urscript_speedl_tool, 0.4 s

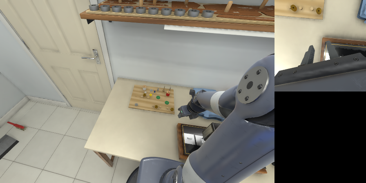R 274 598 347, -4 97 24, 98 -1 21, 38. Base. Camera 766, 0 74 67, 100 0 0

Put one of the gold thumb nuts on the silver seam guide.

speedl(in_tool([0.139, 0.024, 0.193, 0.05, 0.05, -0.21]), a=5)
rq_move(167)
set_base([0.000, 0.000, 0.000])
